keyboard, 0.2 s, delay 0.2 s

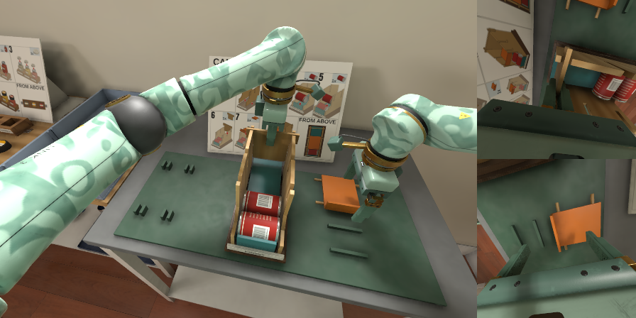R 273 415 277, 0 100 0, 20 0 98, 110. L 83 354 405, 0 100 1, -20 1 -98, 5. Base. Camera 507, 0 73 69, 100 0 0

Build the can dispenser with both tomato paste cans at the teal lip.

L> f1 w1 z12
